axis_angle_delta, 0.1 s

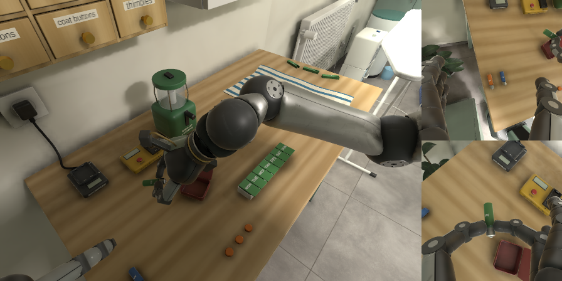R 627 91 110, 55 33 -77, 68 -72 17, 7, tips 0 -16 129, 23 83 142, 0 9 131, -23 83 142. L 557 307 176, 46 -31 -83, -30 -94 19, 126, tips 0 76 145, 23 -74 147, 0 -74 147, -23 -74 147. Camera 348 226 511, 48 -53 -70, -74 -67 0

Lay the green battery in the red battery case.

right position: -2.8 -4.7 -0.1; rotation: -0.13 0.24 -0.96 5.7; gripper: 0.0; thumb: 0.0 0.5 -0.3; index: 0.0 -0.5 0.2; middle: 0.0 -0.8 -0.4; ring: 0.0 -0.5 0.2
left position: 0.0 0.0 0.0; rotation: 0.77 -0.57 0.29 0.1
